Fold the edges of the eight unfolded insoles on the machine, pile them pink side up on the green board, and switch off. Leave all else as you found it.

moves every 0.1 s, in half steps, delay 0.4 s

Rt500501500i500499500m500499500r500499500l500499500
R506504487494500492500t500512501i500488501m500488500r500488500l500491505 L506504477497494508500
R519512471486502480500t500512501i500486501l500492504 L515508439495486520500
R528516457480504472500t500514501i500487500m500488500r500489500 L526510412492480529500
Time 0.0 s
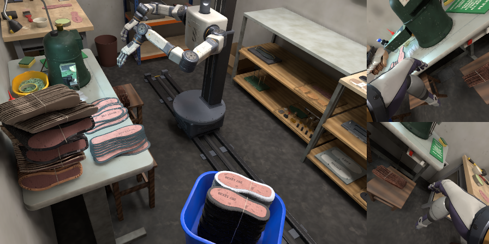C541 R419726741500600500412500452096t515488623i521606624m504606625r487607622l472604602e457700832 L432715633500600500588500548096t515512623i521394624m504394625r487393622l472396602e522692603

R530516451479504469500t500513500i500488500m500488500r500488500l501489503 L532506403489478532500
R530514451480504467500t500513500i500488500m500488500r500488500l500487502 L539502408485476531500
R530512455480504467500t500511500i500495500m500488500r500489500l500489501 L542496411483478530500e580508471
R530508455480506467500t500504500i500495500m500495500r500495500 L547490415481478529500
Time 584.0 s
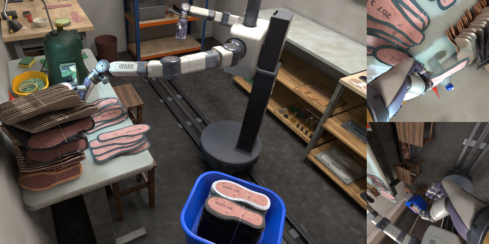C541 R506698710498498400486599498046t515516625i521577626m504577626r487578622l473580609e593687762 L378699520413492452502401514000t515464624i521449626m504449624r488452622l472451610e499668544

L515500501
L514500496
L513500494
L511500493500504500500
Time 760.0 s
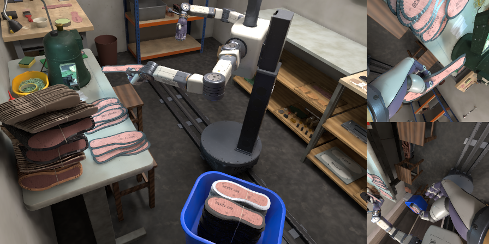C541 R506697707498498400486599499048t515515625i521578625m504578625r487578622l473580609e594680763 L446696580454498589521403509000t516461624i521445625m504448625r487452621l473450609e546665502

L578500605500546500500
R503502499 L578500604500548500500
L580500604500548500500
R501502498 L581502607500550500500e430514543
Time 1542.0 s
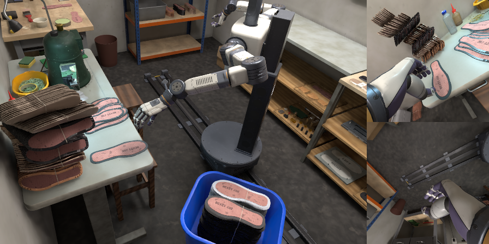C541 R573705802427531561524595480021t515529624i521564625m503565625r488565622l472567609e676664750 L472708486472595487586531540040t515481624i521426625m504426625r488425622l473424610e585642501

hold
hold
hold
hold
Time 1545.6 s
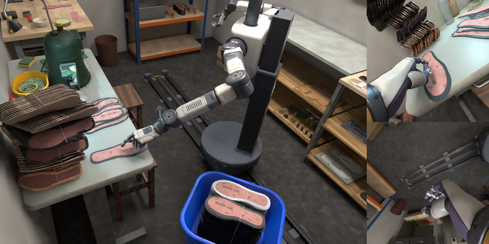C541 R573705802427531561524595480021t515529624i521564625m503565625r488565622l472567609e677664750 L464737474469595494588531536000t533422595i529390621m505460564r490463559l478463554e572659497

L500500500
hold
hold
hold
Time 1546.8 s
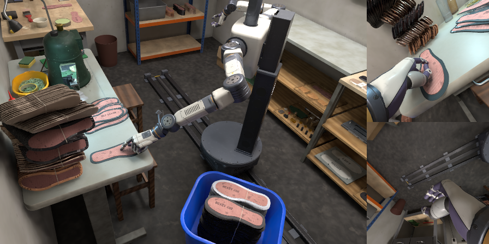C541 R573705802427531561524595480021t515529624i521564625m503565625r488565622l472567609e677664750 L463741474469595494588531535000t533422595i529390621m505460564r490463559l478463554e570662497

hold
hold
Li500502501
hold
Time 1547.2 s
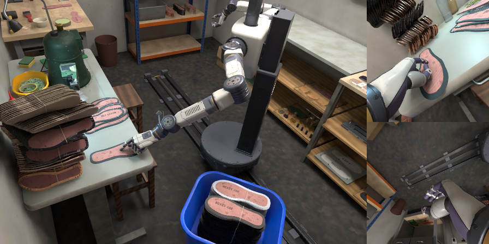C541 R574705802427531561524595480021t515529624i521564625m503565625r488565622l472567609e677664750 L464741474469595494588531535000t533422595i529389621m505460564r490463559l478463554e571663497

hold
L502502507i500503501
L502502518
L508502532
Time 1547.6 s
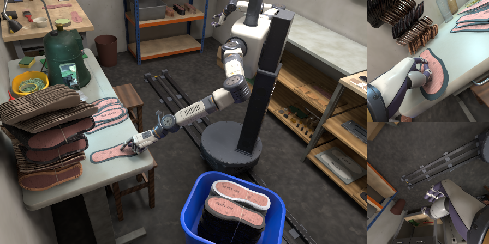C541 R573705802427531561524595480021t515529624i521564625m503565625r488565622l472567609e677664750 L463741474469595494588531535000t533422595i529389621m505460564r490463559l478463554e571663497

L512502544
L517502555
L521504560i500503501
L526504566e545536503
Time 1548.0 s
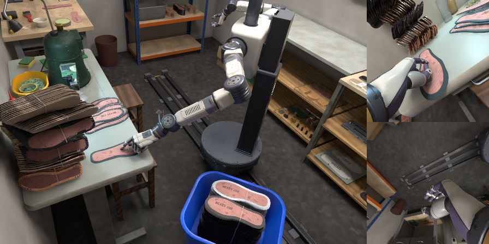C541 R573705802427531561524595480021t515529624i521564625m503565625r488565622l472567609e677664750 L464741476469595493588531535000t533422595i529390621m505460564r490463559l478463554e573664497

L528502565e545540505
L528502560
L527502556i500504501
L518500538
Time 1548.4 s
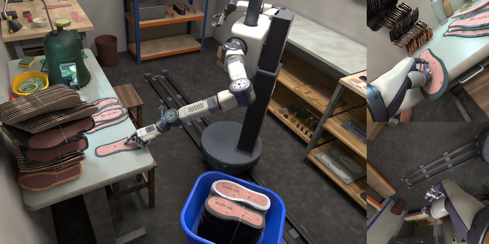C541 R573705802427531561524595480021t515529624i521564625m503565625r488565622l472567609e677664750 L467741485469595493588531535000t533422595i529390621m505460564r490463559l478463554e578667497

L509494518
L507478498i501503501
L513456488i501501501
L531434477i500498500
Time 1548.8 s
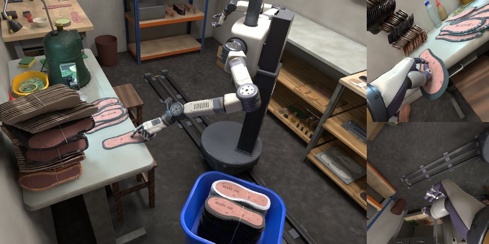C541 R573705802427531561524595480021t515529624i521564625m503565625r488565622l472567609e677665750 L473741499469595493588532535000t533422595i528390621m505460564r490463559l478463554e587674498

L548424470i500497499
L544440477
L523470489
hold
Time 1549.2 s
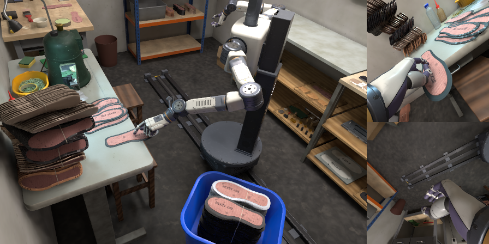C541 R573705802427531561524595480021t515529624i521564625m503565625r488565622l472567609e677665750 L475735498469595494588531535000t533422595i529393622m505460564r490462559l478463554e591667498

hold
hold
hold
hold
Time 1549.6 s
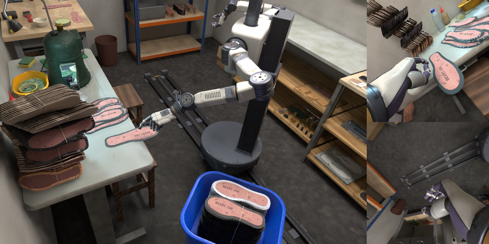C541 R574705802427531561524595480021t515529624i521564625m503565625r488565622l472567609e677665750 L482725495469595494588531535000t533422595i529390621m505460564r490462559l478463554e596659500

hold
hold
hold
hold
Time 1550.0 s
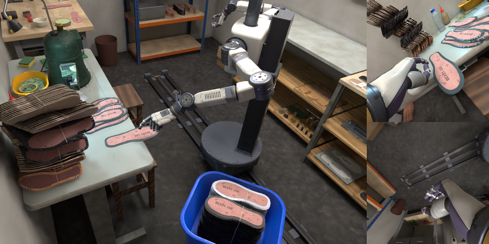C541 R574705802427531561524595480021t515529624i521564625m503565625r488565622l472567609e677665750 L482726495469595494588531535000t533422595i529390621m505460564r490462559l478463554e596659500

hold
hold
hold
hold
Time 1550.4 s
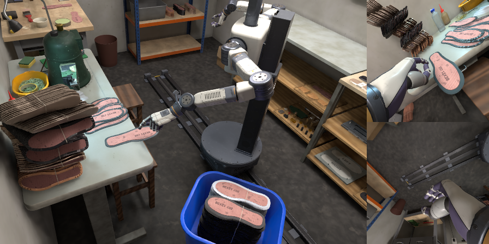C541 R573705802427531561524595480021t515529624i521564625m503565625r488565622l472567609e677665750 L482726495469595494588531535000t533422595i529390621m505460564r490462559l478463554e596659500

hold
hold
hold
hold
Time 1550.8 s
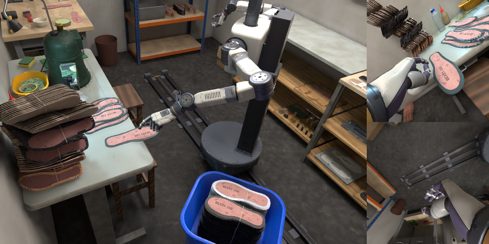C541 R573705802427531561524595480021t515529624i521564625m503565625r488565622l472567609e677665750 L482726495469595494588531535000t533422595i529390621m505460564r490462559l478463554e596659500

hold
hold
hold
hold
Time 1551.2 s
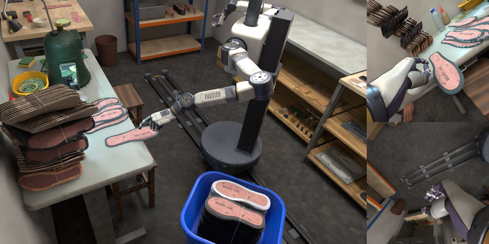C541 R573705802427531561524595480021t515529624i521564625m503565625r488565622l472567609e677665750 L482726495469595494588531535000t533422595i529390621m505460564r490462559l478463554e596659500

hold
hold
hold
hold
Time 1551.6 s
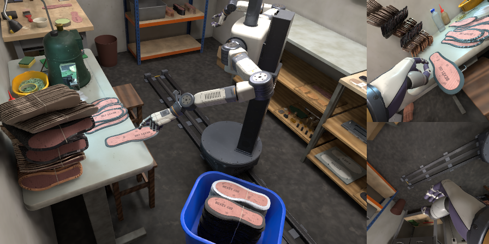C541 R573705802427531561524595480021t515529624i521564625m503565625r488565622l472567609e677665750 L482726495469595494588531535000t533422595i529390621m505460564r490462559l478463554e596659500

hold
hold
hold
hold
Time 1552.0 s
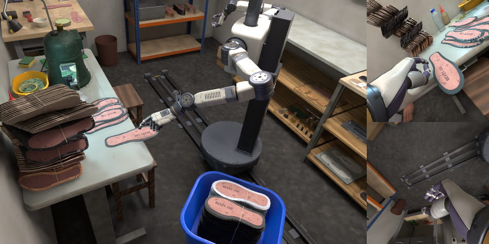C541 R573705802427531561524595480021t515529624i521564625m503565625r488565622l472567609e677665750 L482726495469595494588531535000t533422595i529390621m505460564r490462559l478463554e596659500

hold
hold
hold
hold
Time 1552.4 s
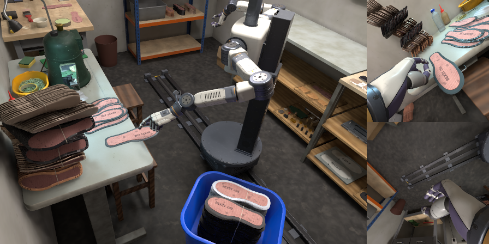C541 R573705802427531561524595480021t515529624i521564625m503565625r488565622l472567609e677665750 L482726495469595494588531535000t533422595i529390621m505460564r490462559l478463554e596659500

Lt499508509i498501501m500501505r500500501
Lt496530525i496502502m500499526r500504514l501503506
Lt490567531i493505503m499470554r499488549l501501530
Lt487575519i494504502m499446552r496450561l497476551
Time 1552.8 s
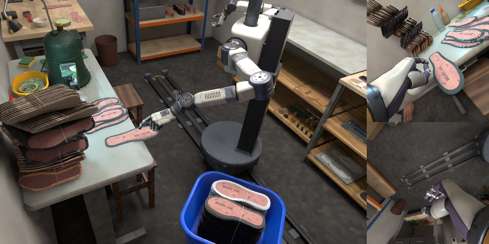C541 R573705802427531561524595480021t515529624i521564625m503565625r488565622l472567609e677665750 L482726495469595494588531535000t533422595i529390621m505460564r490462559l478463554e596659500

Lt486556504i496502501m499438531r498433544l491438542
Lt491531495l493438518
Lm500481500r501478499l497458496
Lr500488498l501486495
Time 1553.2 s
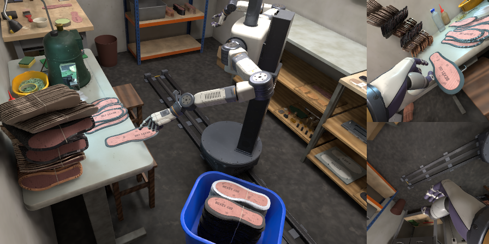C541 R573705802427531561524595480021t515529624i521564625m503565625r488565622l472567609e677665750 L482726495469595494588531535032t527467626i524393624m505448608r489462594l480467575e596659500

Ll501493496
L497502508506496500500t499490502i500505502m500506500r500505499l501504502
L487506550533482497500t499481502i500512501m500512500r500511500l500510505e485518495
L474512599562468492500i500514501m500512500r500511500l500511505
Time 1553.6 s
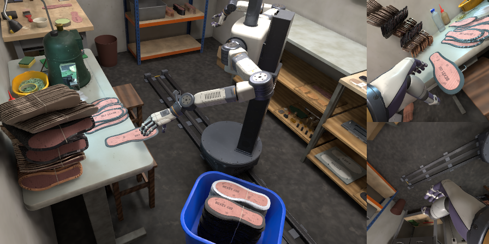C541 R573705802427531561524595480021t515529624i521564625m503565625r488565622l472567609e677665750 L482726495469595494588531535096t516511623i521394624m504395626r488400623l471400605e596659500

L467518630579456487500t500489500i500511500m500512500r500511500l500510503
L473522632580448483500t500489500i500510500m500512500r500511500l500511501
L483524628575442479500t500487500i500511500m500512500r500511500l500512500e435542492
L494526621570438476500i500510500m500512500r500512500l500505500e436538495
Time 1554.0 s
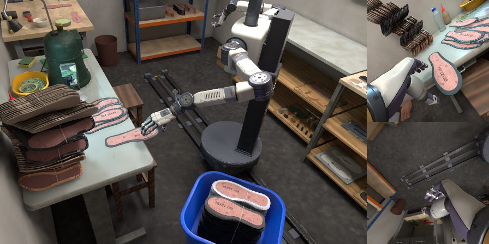C541 R573705802427531561524595480021t515529624i521564625m503565625r488565622l472567609e676665750 L481726498470595500587527541087t515502624i521400626m504400625r488402622l472403606e595660499

L501528613565432472500t500498500i500510500m500507500r500510500l500505500e431528497
L508530604557426469500t500498500i500505500m500505500r500505500e426516500
L516532593547420468500t500500499i500501500m500501500r500502500e425512502
L524532576539416467500t501493498i500502499m500502499e423506507
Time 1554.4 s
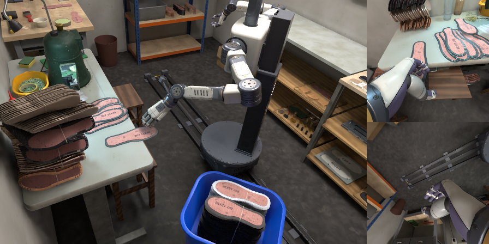C541 R573705802427531561524595480021t515529624i521564625m503565625r488565622l472567609e676665750 L476731529472585544562481576051t515484625i521418626m504418625r488417622l472420609e580670497

L529534557528412469500t500498500i500503500m500501500e427504509
L530534540520408473500t501493499i500506499m500502499
L531532519508406482500t500499500i500501500m500501500
L532530500500404489500t500503500i500499500
